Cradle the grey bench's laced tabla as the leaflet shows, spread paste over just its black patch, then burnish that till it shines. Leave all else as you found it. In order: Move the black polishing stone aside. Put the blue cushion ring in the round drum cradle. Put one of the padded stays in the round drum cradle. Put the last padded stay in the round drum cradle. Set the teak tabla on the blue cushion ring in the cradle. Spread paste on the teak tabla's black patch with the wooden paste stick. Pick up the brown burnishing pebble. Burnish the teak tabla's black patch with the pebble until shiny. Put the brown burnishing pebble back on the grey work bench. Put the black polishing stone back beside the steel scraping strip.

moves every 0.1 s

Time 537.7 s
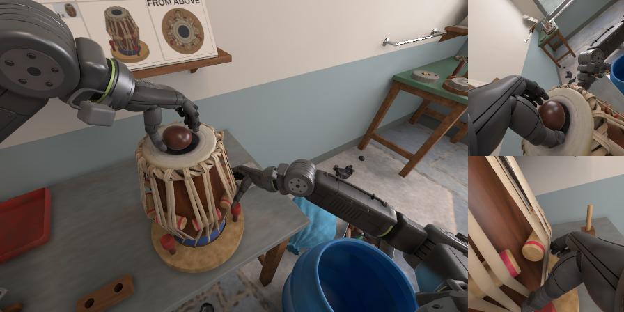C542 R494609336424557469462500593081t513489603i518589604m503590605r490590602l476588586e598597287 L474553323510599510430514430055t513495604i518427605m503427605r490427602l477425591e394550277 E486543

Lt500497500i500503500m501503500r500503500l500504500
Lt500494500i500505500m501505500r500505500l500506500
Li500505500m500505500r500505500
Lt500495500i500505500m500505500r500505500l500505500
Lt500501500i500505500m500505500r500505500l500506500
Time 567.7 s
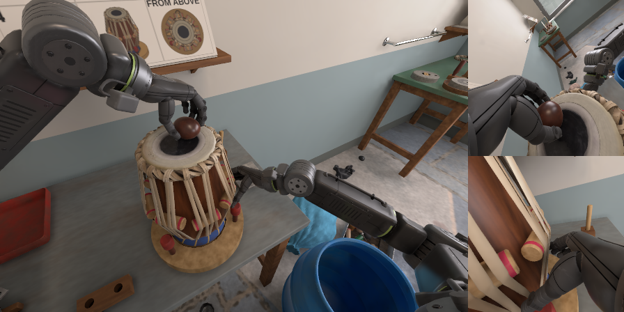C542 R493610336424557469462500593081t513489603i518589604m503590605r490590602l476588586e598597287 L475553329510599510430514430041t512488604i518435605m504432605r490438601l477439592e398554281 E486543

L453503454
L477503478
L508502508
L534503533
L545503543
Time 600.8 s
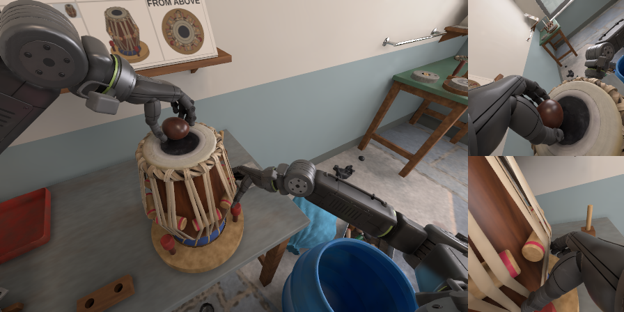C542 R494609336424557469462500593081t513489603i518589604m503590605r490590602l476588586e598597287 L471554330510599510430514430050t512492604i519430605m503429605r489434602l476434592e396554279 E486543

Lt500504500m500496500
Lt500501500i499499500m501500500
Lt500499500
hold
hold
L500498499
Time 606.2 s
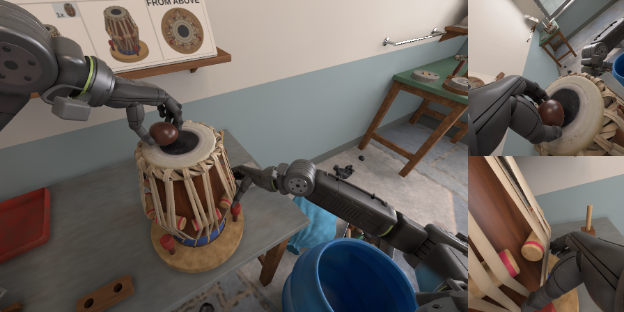C542 R494609336424557469462500593081t513489603i518589604m503590605r490590602l476588586e598597288 L465553324510599510430515430042t512487604i518433605m504432605r489438602l476438592e390554273 E486543

L514502514
L535502535
L546503545
L532503529
L501503498
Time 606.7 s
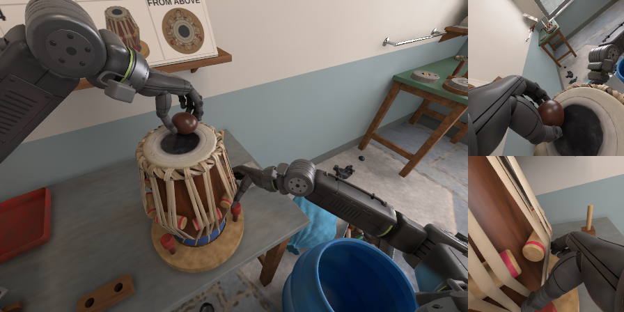C542 R493609336424557469462500593081t513489603i518589604m503590605r490590602l476588586e598597288 L476553335510599509429513431042t512488604i518434605m504432605r489439602l476438592e401552283 E486543

L471502470
L453503454
L460503462
L484503485
L513502512
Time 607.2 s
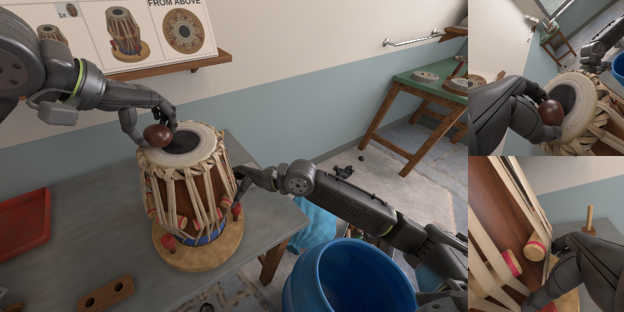C542 R494609336424557469462500593081t513489603i518589604m503590605r490590602l476588586e599597288 L464553324511599510430515430042t512487604i518433605m504432605r489438602l476438592e390555273 E486543

L534503532
L538503536
L529503527
L506503505
L481502480t504467490
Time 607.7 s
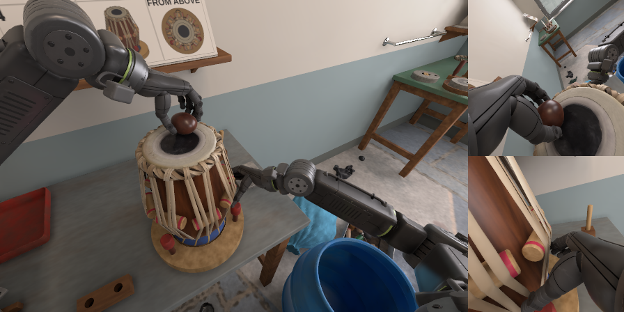C542 R493609336424557469462500593081t513489603i518589604m503590605r490590602l476588586e598597288 L475553334510599509429513430042t512487604i518434605m504432605r489438602l476438592e399553282 E486543

L464502464
L458502459
L475503476
L505502505
L532502531
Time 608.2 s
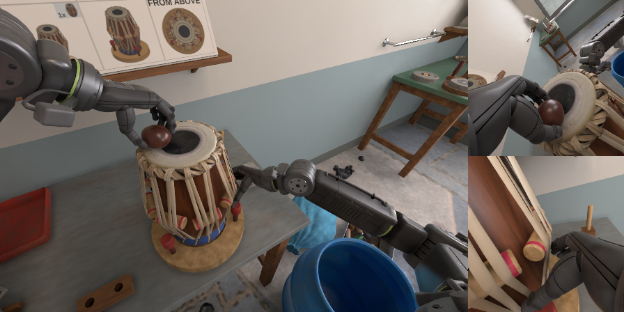C542 R494609336424557469462500593081t513489603i518590604m503590605r490590602l476588586e599597288 L464553324510599510430515430042t513488604i518433605m504432605r489439602l476438592e391556274 E486543

L547503545
L536503534
L509503506
L480502479
L460502461
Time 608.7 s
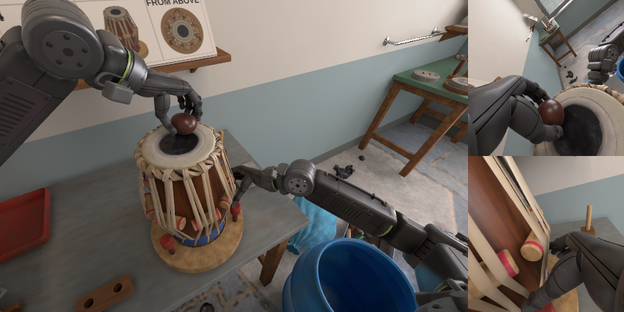C542 R493609336424557469462500593081t513489603i518589604m503590605r490590602l476588586e598597287 L473553332510599509429514430042t514487604i518433605m504432605r489439602l476438592e398554281 E486543

L461502462t502468490i498521495
L477502478
L503502502
L526502526
L536503535
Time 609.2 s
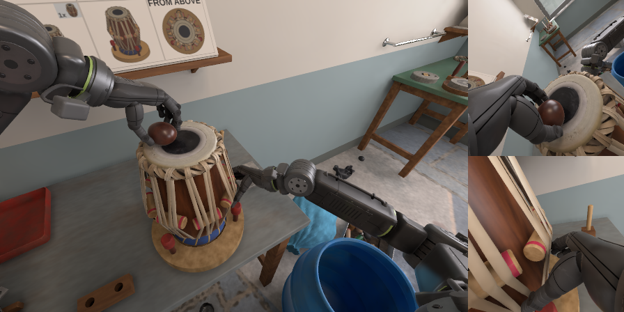C542 R494609336424557469462500593081t513489603i518589604m503590605r490590602l476588586e599597288 L467553327510599510430514430042t514488604i517434605m503433605r489439602l476438592e394555277 E486543

L534503532
L514503512t501466490i500519496
L486502486
L465502465
L454502455
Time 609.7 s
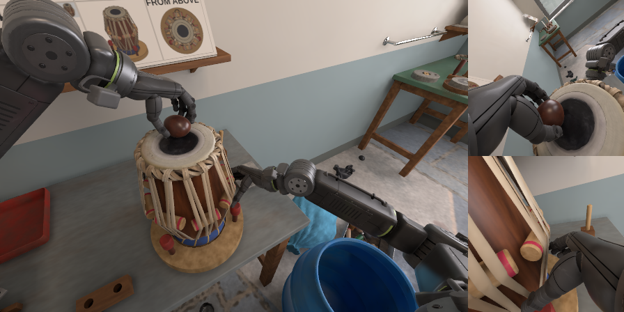C542 R493609336424557469462500593081t513489603i518589604m503590605r490590602l476588586e598597287 L470553330510599510430514430042t513487604i518433605m503432605r489439602l476438592e395555278 E486543

L469503469
L500503500
L521502520
L522502521
hold
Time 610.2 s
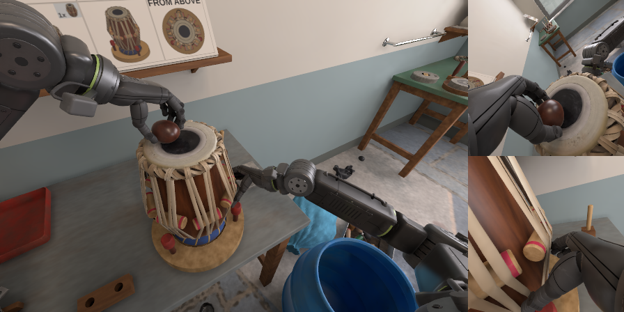C542 R494609336424557469462500593081t513489603i518590604m503590605r490590602l476588586e598597288 L468553328510599509429514430042t513488604i518433605m503432605r489439602l476438592e394555277 E486543

hold
hold
hold
L509503508
L525503524
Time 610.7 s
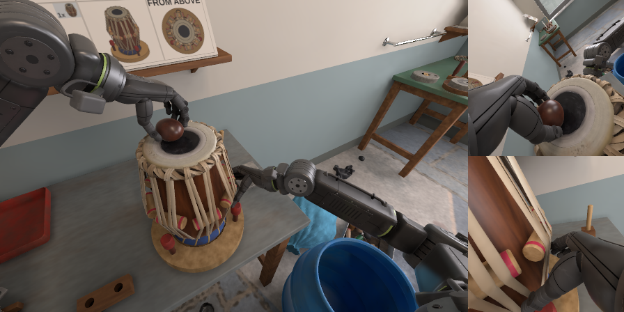C542 R494609336424557469462500593081t513489603i518589604m503590605r490590602l476588586e598597288 L469553329510599509430514430042t513488604i518434605m503432605r489439602l476438592e395555278 E486543

L526503525501499500500
L511503509
L485503484
L464503465
L462503463t501468491i498521496m501513497
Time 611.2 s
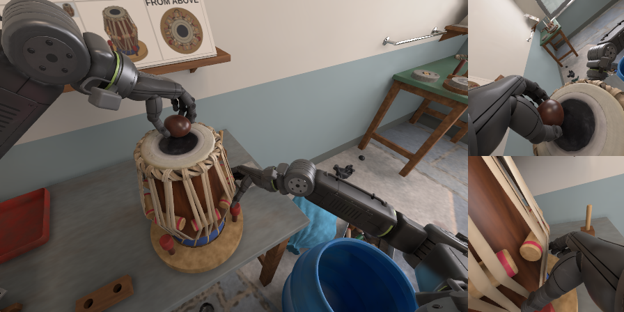C542 R493609336424557469462500593081t513489603i518589604m503590605r490590602l476588586e598597287 L470553330510599511430515430042t512487604i518433605m503432605r489438602l476438592e395555278 E486543

hold
L499502499
L523503523
L535503534
L535503533
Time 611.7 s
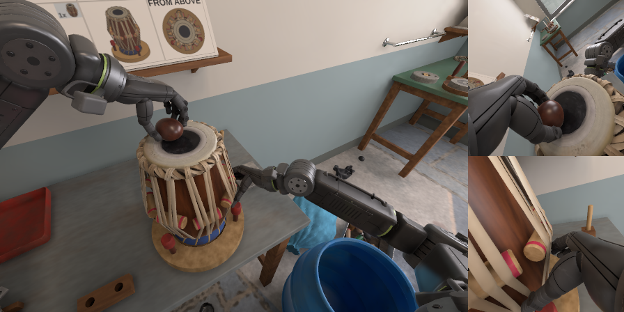C542 R494609336424557469462500593081t513489603i518589604m503590605r490590602l476588586e598597288 L470553331510599510430514430042t511488605i517434605m504433605r489439602l476438592e396555280 E486543

L516503514t503466490i500518496m501511498
L488503487
L466503466
L454503455
L468503469i499521496m501514497
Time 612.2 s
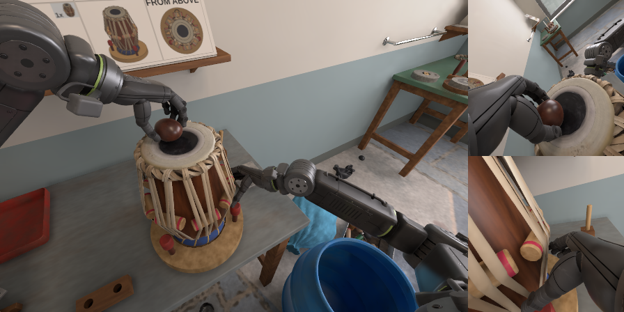C542 R493609336424557469462500593081t513489603i518589604m503590605r490590602l476588586e598597287 L466553326510599511430515430042t512487604i518433605m504431605r489438602l476438592e392556275 E486543

L499503500
L530503529
L547503546
L537503535
L510502508500500500500
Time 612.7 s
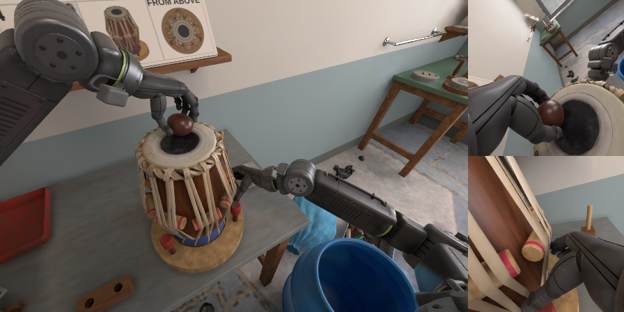C542 R493609336424557469462500593081t513489603i518589604m503590605r490590602l476588586e598597287 L474553335510599510430514430042t512488604i517434605m504432605r489438602l476438592e400554282 E486543

L481502480
L461503462
L462503463
L478503479
L503503503
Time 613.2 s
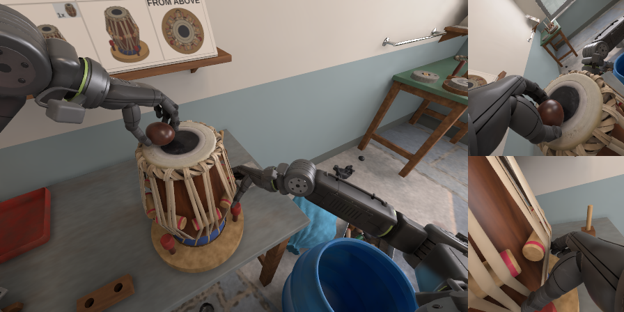C542 R494609336424557469462500593081t513489603i518589604m503590605r490590602l476588586e598597288 L465553325511599511430515430042t512487604i518433606m504432605r489438602l476438592e391556274 E486543

L526503526
L535503534
L531503529
L510503508
L483503483t504467490m500512497
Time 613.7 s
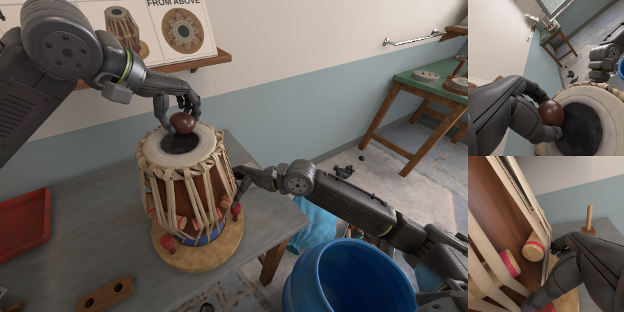C542 R493609336424557469462500593081t513489603i518589604m503590605r490590602l476588586e598597288 L474553334510599510430514430042t512488604i518434606m505432605r489439602l476438592e400554282 E486543

L466503466
L460503461
L476503477
L506503506
L532503531
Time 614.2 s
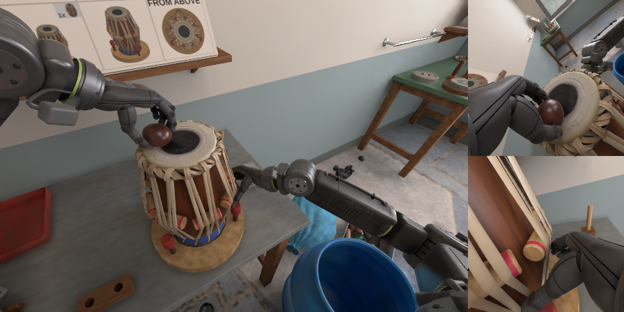C542 R494609336424557469462500593081t513489603i518590604m503590605r490590602l476588586e599597288 L465553325511599511430515430042t514487604i517433606m504432605r489439602l476438592e391556274 E486543

L547503546
L534503532
L503503501
L473503472
L455503455
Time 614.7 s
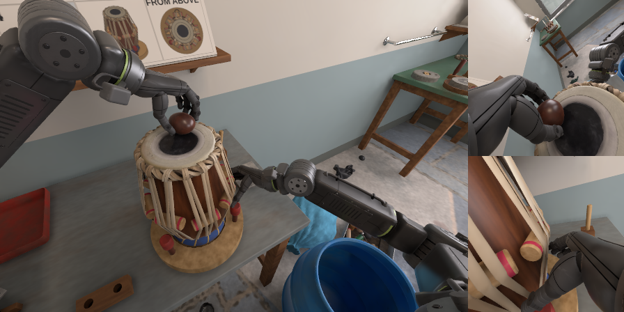C542 R493609336424557469462500593081t513489603i518589604m503590605r490590602l476588586e598597287 L473553334510599510430514430042t514487604i517433606m504432605r489439602l476438592e397555280 E486543

L463502463
L487503488t501468490
L515503515
L535503535
L536503534
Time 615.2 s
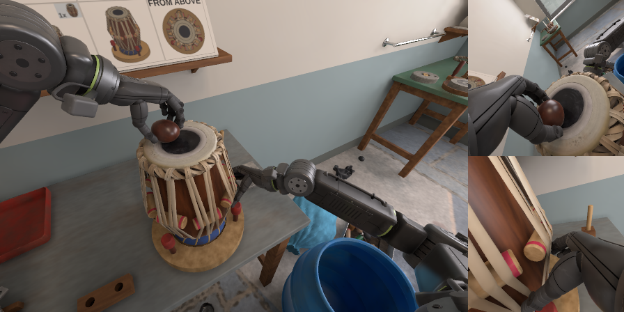C542 R494609336424557469462500593081t513489603i518590604m503590605r490590602l476588586e598597288 L469553330511599510430515430042t514488604i517434606m504433605r489439602l476438592e395556278 E486543

L521503519
L497503495
L473503473t500466490
L465503465
L470503471
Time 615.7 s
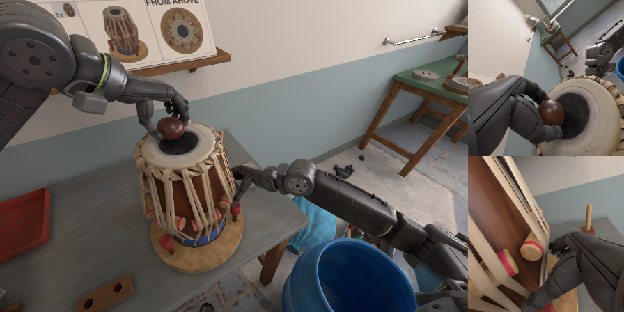C542 R493609336424557469462500593081t513489603i518589604m503590605r490590602l476588586e598597287 L467553328510599511430515430042t512487604i517433606m504432605r489438602l476438592e393556276 E486543

L492503492
L518503518
L533503532
L536503535
L518503516
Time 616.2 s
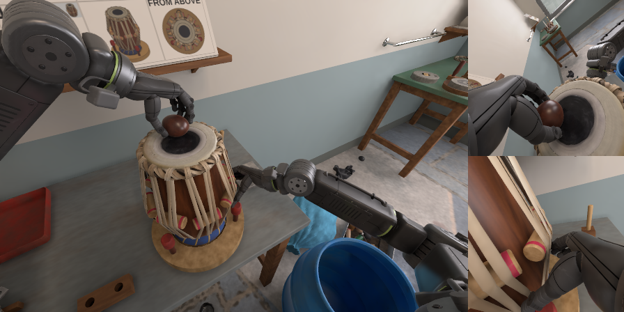C542 R494609336424557469462500593081t513489603i518590604m503590605r490590602l476588586e598597288 L472553333510599510430514430042t511488604i517434606m504432605r489438602l476438592e399555282 E486543

L490503489
L467503467t504467490i499519495
L456503457
L471503472
L502503502
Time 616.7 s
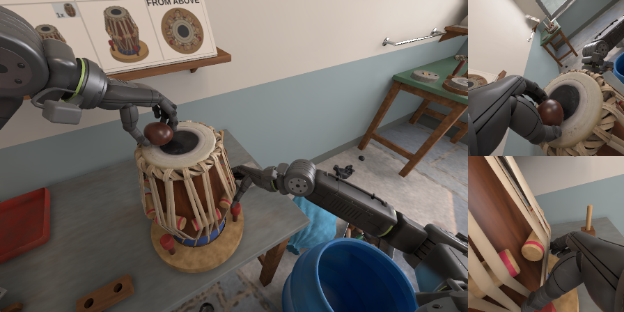C542 R494609336424557469462500593081t513489603i518589604m503590605r490590602l476588586e598597288 L463553324511599511430515430042t512487604i517433605m504432605r489438602l476438592e390557273 E486543

L531503530
L547503545
L535503533
L505503503
L475503474
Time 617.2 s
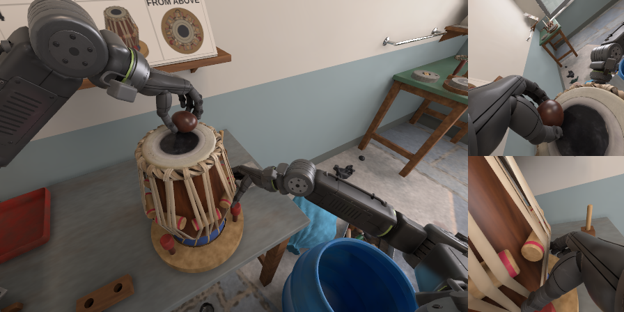C542 R493609336424557469462500593081t513489603i518589604m503590605r490590602l476588586e598597287 L475553336510599509430514430042t513488604i517434605m504433605r489439602l476438592e400554283 E486543

L456503457
L463502465
L488503488
L516503515
L536503535
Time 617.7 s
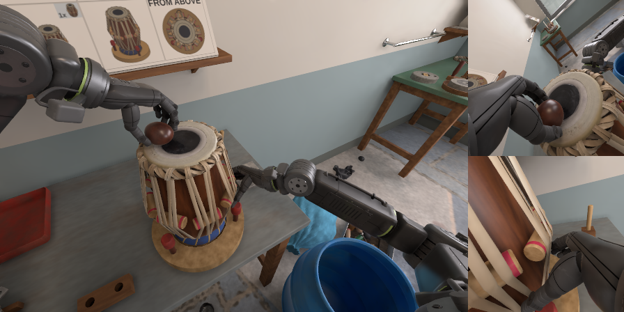C542 R494609336424557469462500593081t513489603i517590604m503590605r490590602l476588586e599597288 L466553327511599511430515430042t513488604i517433605m504432605r489439602l476438592e392556276 E486543

L535503534
L518503516
L493503491
L471503470
L466503466
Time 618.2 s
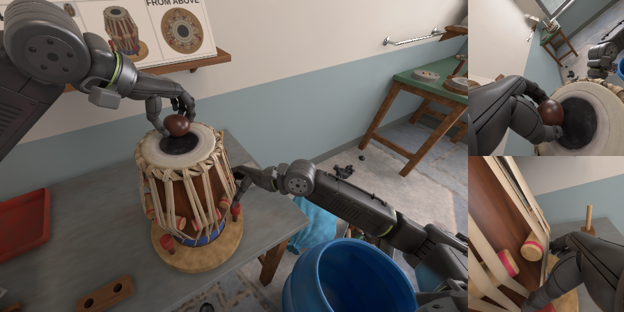C542 R493609336424557469462500593081t513489603i518589604m503590605r490590602l476588586e598597287 L471553332510599510430514430042t513487604i517433605m504432605r489439602l476438592e395556279 E486543

hold
L496502497
L516503515
L522503521
L517503516t501467490
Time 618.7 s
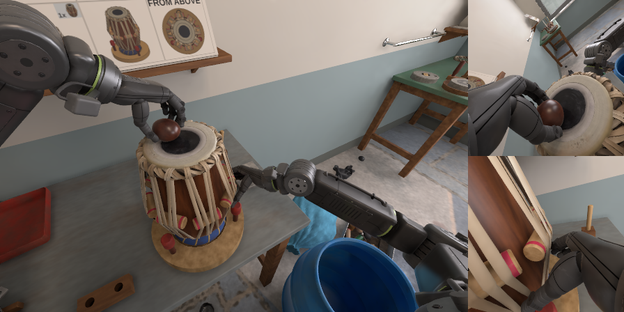C542 R494609336424557469462500593081t513489603i518589604m503590605r490590602l476588586e598597288 L468553330510599510430515430042t513488604i517433605m504432605r489439602l476438592e395556278 E486543

hold
hold
hold
L498503497
L484503484
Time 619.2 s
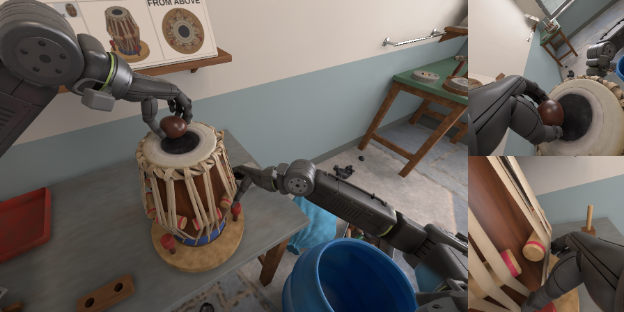C542 R494609336424557469462500593081t513489603i518589604m503590605r490590602l476588586e598597288 L470553331510599510430515430042t513487604i517433605m504432605r489438602l476438592e396556279 E486543

L472503472
L480503481
L501503501
L526502526
L538502537
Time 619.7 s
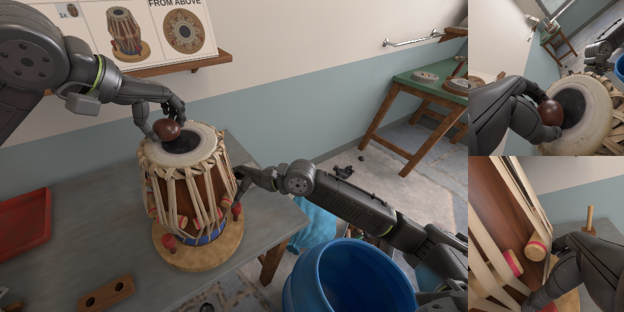C542 R494609336424557469462500593081t513489603i517590604m503590605r490590602l476588586e599597288 L469553331511599510430515430042t512488604i517433605m504432605r489438602l476438592e394556278 E486543

L527503526
L505503503
L478503478
L464502464500500500500
L470502471
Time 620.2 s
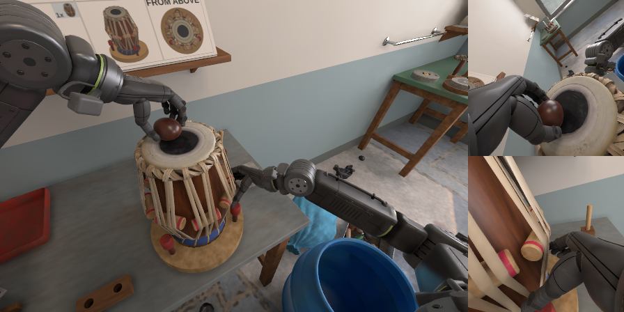C542 R494609336424557469462500593081t513489603i518589604m503590605r490590602l476588586e598597287 L466553328510599511430515430042t512487604i517433605m504432605r489438602l476438592e394556277 E486543

L489502489
L516502516
L533503532
L531503529
L516503513
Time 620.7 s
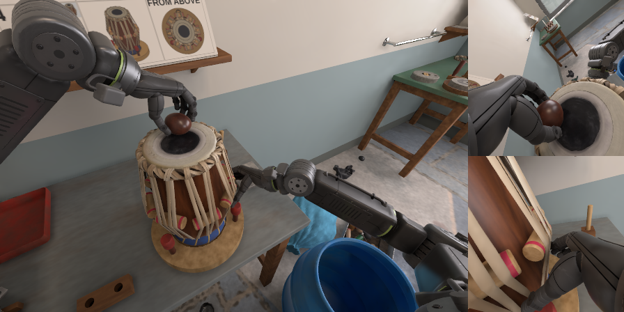C542 R494609336424557469462500593081t513489603i518589604m503590605r490590602l476588586e598597288 L472553334510599509430514430042t512488604i517434605m504432605r489438602l476438592e398555281 E486543

L489503489
L470503470
L468503468
hold
L505502505
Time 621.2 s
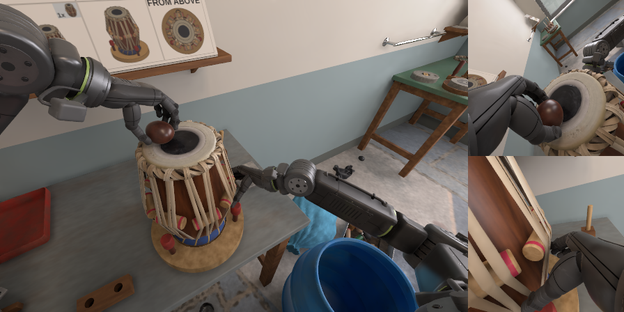C542 R494609336424557469462500593081t513489603i518589604m503590605r490590602l476588586e598597288 L465553326510599511430515430042t512487604i517433605m504432605r489438602l476438592e391556275 E486543

L526502526
L533503532
L525503523
L499503497
L475502475
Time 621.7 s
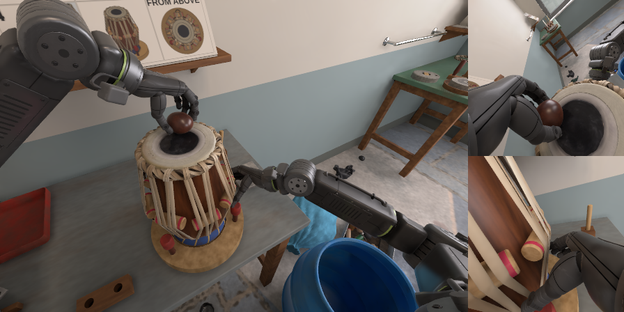C542 R493609336424557469462500593081t513489603i518589604m503590605r490590602l476588586e598597287 L473553334510599510430514430042t512487604i517433605m504432605r489438602l476438592e399555282 E486543

L465503466
L471503472
L497502497
L523502522
L535503534
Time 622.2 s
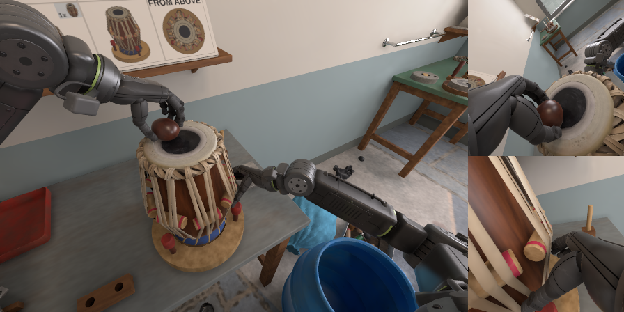C542 R494609336424557469462500593081t513489603i518590604m503590605r490590602l476588586e599597288 L468553331510599510430514430042t512488604i517434605m504432605r489438602l476438592e394556277 E486543

L532503530
L506503504
L479503478
L463502464t504467491i500519497
L465502466
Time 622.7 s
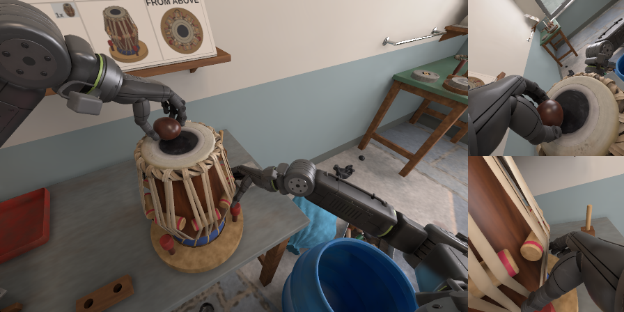C542 R493609336424557469462500593081t513489603i518589604m503590605r490590602l476588586e598597287 L466553328510599511430515430042t512487604i517433605m504432605r489438602l476438592e394556277 E486543

L491502491
L520503519
L537503535
L536503534
L510503508
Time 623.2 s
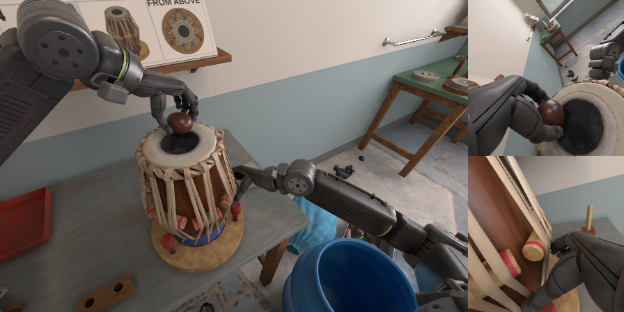C542 R493609336424557469462500593081t513489603i518589604m503590605r490590602l476588586e598597288 L472553335510599509430514430042t513488605i518434605m504433605r489439602l476438592e399555282 E486543

L481503480
L462502463
L462503463
L488503489t501468490i499520495m500513497
L518502518
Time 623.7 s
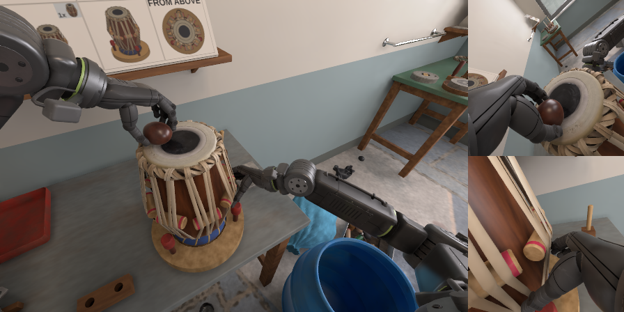C542 R494609336424557469462500593081t513489603i517590604m503590605r490590602l476588586e599597288 L465553327511599511430515430042t513488605i518434605m504432605r489439602l476438592e391557274 E486543

L537502536
L538503536
L512503510
L482503481t501466490i500518497m500511498
L462502462
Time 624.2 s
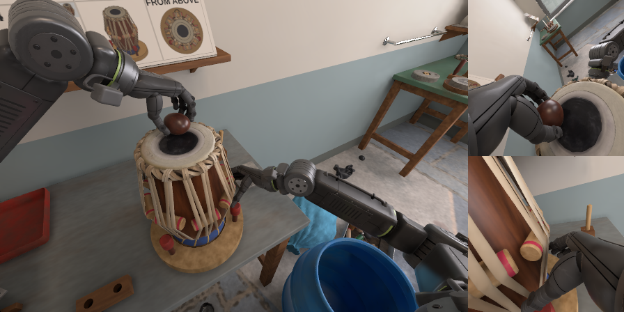C542 R493609336424557469462500593081t513489603i518589604m503590605r490590602l476588586e598597287 L470553332510599510430514430042t512488604i518433605m504432605r489438602l476438592e397555280 E486543

L461502462
L487502488
L518502518
L537503536
L538503536
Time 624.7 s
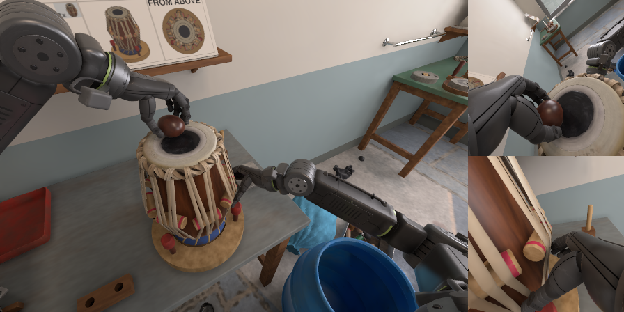C542 R494609336424557469462500593081t513489603i518590604m503590605r490590602l476588586e598597288 L471553333510599509430514430042t512488604i519434605m504432605r489438602l476438592e396555279 E486543

L512503509
L482503481
L463502463t504467490i498519496r501504499
L463503463
L489503489
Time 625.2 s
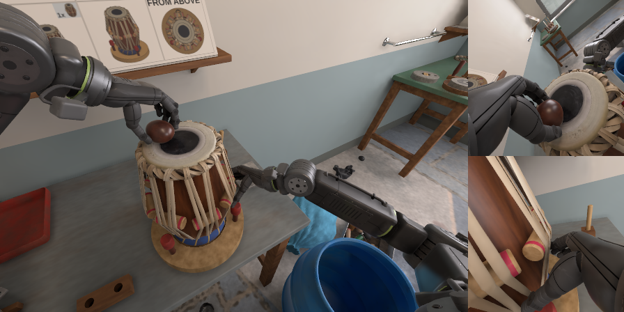C542 R494609336424557469462500593081t513489603i518589604m503590605r490590602l476588586e598597288 L465553327510599511430515430042t512487604i518433605m504432605r489438602l476438592e392556275 E486543

L518502518
L536502535
L535503534
L509503507
L480503480
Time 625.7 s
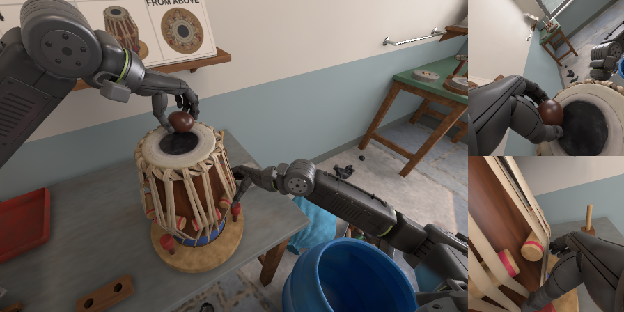C542 R493609336424557469462500593081t513489603i518589604m503590605r490590602l476588586e598597287 L472553334510599510430514430042t513487604i517433605m503432605r489438602l476438592e399555282 E486543

L464503465
L466502467
L493502493
L520502520
L534503532
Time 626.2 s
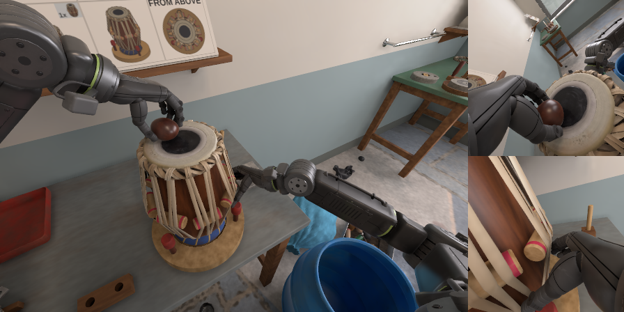C542 R494609336424557469462500593081t513489603i517590604m503590605r490590602l476588586e599597288 L468553331510599510430514430042t514487604i517433605m503432605r489439602l476438592e394556277 E486543

L530503528
L504502502t500467490r500502500
L478502478
L467502468
L472502473
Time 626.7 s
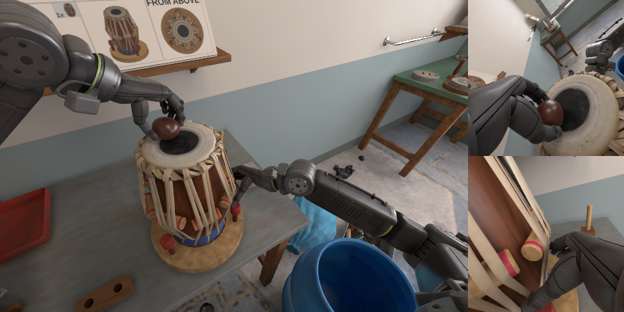C542 R493609336424557469462500593081t513489603i518589604m503590605r490590602l476588586e598597287 L467553329510599510430515430042t512487604i517433605m503432605r489438602l476438592e393556277 E486543

L496502496
L517502516
L522503520
L515503513
hold
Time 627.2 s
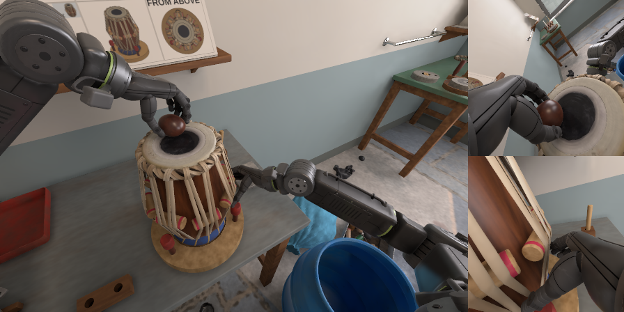C542 R493609336424557469462500593081t513489603i518589604m503590605r490590602l476588586e598597288 L469553332510599510430514430042t512487604i517433605m503432605r489438602l476438592e396555279 E486543

hold
hold
L498503498
L484503484
L472503472
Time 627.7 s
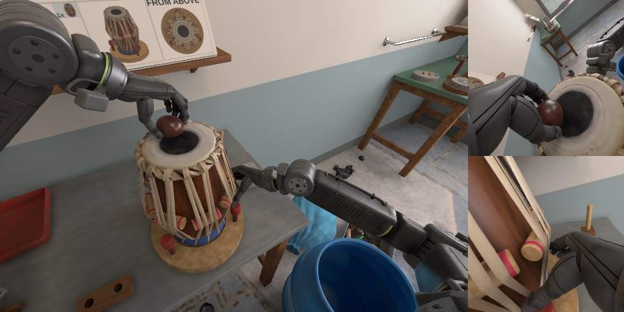C542 R493609336424557469462500593081t513489603i518589604m503590605r490590602l476588586e598597287 L467553330510599510430515430042t512487604i517433605m503432605r489438602l476438592e395556278 E486543

L483502482
L506502505
L531502530
L540503539
L519503517
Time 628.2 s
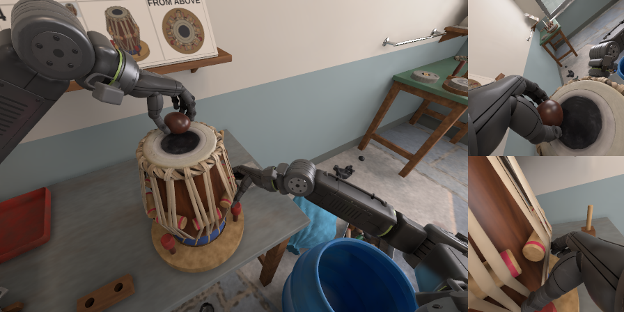C542 R493609336424557469462500593081t513489603i518589604m503590605r490590602l476588586e598597288 L473553336510599509430514430042t512487604i517433605m503432605r489438602l476438592e398555281 E486543

L489503487
L464502464
L459502460
L484502485
L516502516
